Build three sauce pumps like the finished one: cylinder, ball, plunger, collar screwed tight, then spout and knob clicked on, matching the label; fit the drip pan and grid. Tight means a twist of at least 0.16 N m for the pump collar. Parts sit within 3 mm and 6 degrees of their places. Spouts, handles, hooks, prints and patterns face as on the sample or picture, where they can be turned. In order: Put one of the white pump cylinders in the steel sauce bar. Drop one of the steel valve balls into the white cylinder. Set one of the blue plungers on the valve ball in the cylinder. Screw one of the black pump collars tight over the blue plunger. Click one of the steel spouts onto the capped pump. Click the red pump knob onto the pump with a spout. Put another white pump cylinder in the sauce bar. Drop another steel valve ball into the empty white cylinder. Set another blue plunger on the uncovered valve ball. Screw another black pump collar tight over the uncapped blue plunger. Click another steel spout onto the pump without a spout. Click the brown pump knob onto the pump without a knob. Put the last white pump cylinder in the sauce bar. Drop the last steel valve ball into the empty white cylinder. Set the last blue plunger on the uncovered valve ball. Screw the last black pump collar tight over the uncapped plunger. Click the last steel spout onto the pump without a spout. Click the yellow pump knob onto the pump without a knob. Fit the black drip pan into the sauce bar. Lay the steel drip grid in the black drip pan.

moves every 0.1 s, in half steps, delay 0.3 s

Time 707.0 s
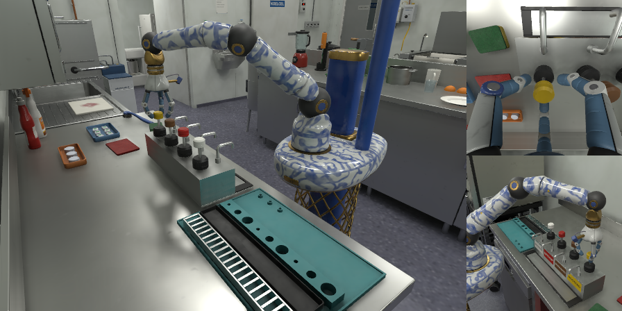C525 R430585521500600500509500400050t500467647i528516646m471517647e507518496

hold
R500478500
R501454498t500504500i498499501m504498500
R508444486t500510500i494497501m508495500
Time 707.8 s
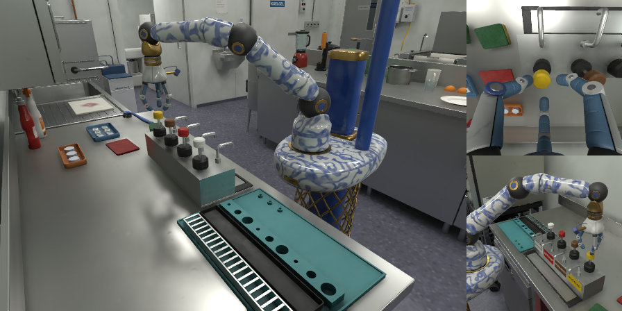C525 R430574517500600500508500400036t500476647i524514647m478513647e509516496

R556504402t500506499i495497499m506497499e560464446
R555506404t500501499i497498499m502499499e560468457
R557504404499500497500t500508497i493496495m510494495e557470464
R558504402t500501500i498499500m501499500
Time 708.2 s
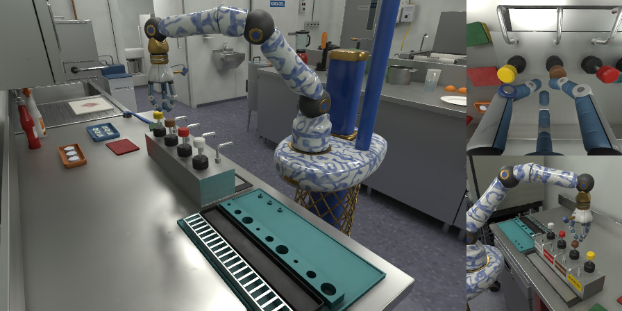C525 R442574498499600500508500400012t500486647i512507647m488507647e522506484

R555504404t500506497i492495496m508495495
R555506404t500512493i484491490m516491489
R555506404t500499501i501501501m499500501
R555504404t500499501i500500501m501500501e544492476
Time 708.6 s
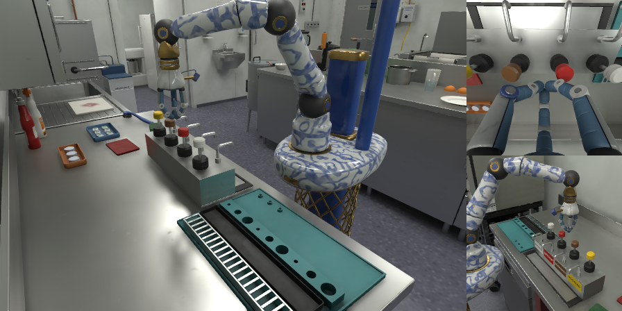C525 R454575477499600500508500400002t500490645i508505645m493504645e535500478

R555504404i501501501m500500501
R555506404t500498501i502501501m497502501
R555506404i502501501m497502501
R555506404
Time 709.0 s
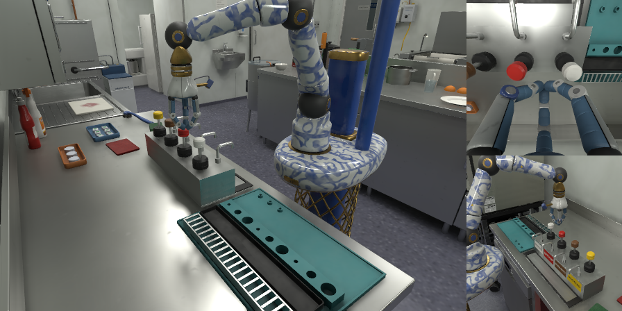C525 R467576456499600500508500400001t500491645i508504645m493504645e545498473

R555508404501500498500i501501501
R555512405e524510466
R555514405e523512464
R555518405e521514463
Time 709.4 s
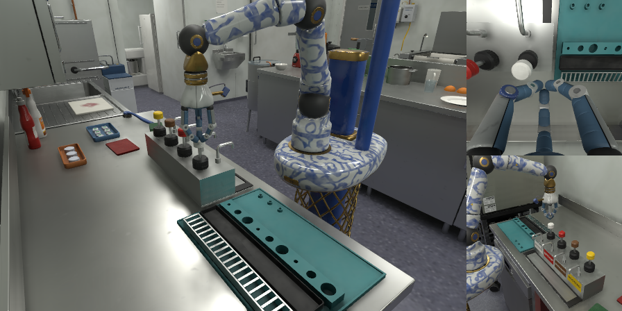C525 R479577435499600500508501400006t500489646i509505646m491505646e552498469

R553522405e517518462
R552528407e515522461
R551534408e514526458
R552540413e515532456
